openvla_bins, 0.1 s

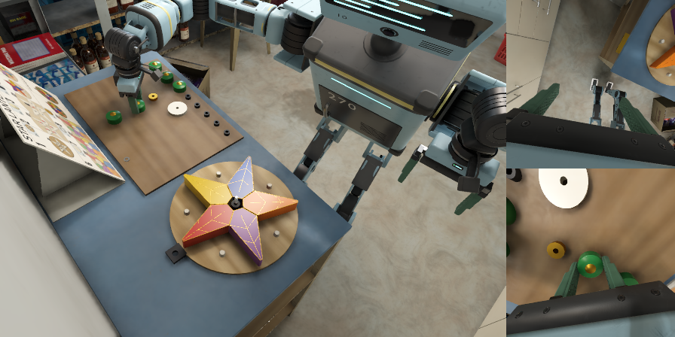R -360 -199 1071, -9 61 79, -1 79 -61, 42. L 360 47 697, -9 61 79, -80 -52 30, 110. Base. Camera 784, 9 -61 -79

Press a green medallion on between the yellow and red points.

130 126 122 128 128 128 76 128 128 128 128 128 128 255 128 128 128
